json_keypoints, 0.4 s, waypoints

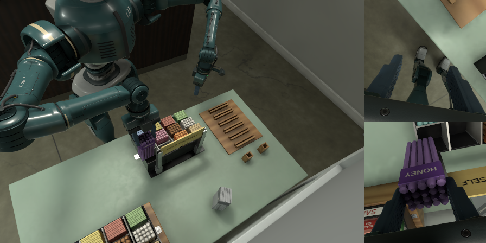R 403 -189 256, 22 -10 -97, 37 93 -1, 52. L 373 245 121, -1 0 -100, 21 -98 -1, 60. Base. Camera 668 -464 957, -24 49 -83, 81 58 10
{"right": {"points": [376.5, -177.4, 372.4, 389.9, -222.5, 256.2, 416.8, -155.5, 255.8]}, "left": {"points": [373.7, 244.4, 240.7, 381.3, 205.7, 120.5, 364.2, 284.1, 121.0]}, "base": [0.0, 0.0, 0.000]}

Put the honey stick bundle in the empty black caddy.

{"right": {"points": [410.9, -98.9, 375.3, 424.5, -141.6, 259.0, 451.2, -79.8, 258.9]}, "left": {"points": [373.6, 244.6, 240.7, 381.2, 205.8, 120.5, 364.1, 284.3, 121.0]}, "base": [0.0, 0.1, 0.000]}
